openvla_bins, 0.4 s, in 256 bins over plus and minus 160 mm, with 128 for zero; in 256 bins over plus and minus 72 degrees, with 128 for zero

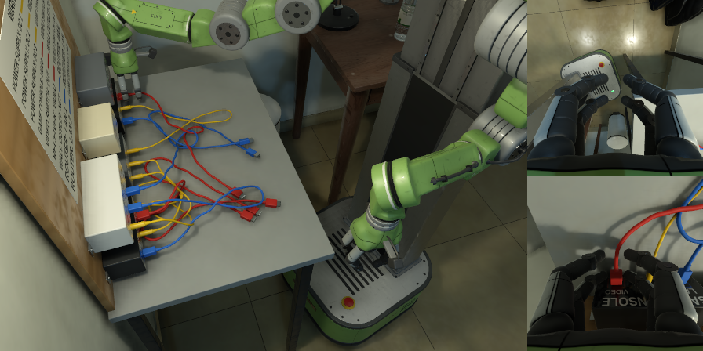R -390 -246 1227, -6 65 76, 32 74 -60, 25, tips 18 -21 147, 18 20 147, -18 21 147, -18 -20 147. L 214 172 878, -1 63 78, -98 15 -13, 20, tips 18 18 147, 18 -18 147, -18 -18 147, -18 18 147. Base. Camera 841, 0 -63 -78

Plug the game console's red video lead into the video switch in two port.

129 126 126 128 128 128 57 128 129 128 128 125 128 128 127 128 128 129 127 128 128 128 128 128 128 40 128 128 128 128 128 128 128 128 128 128 128 128 128 128 128
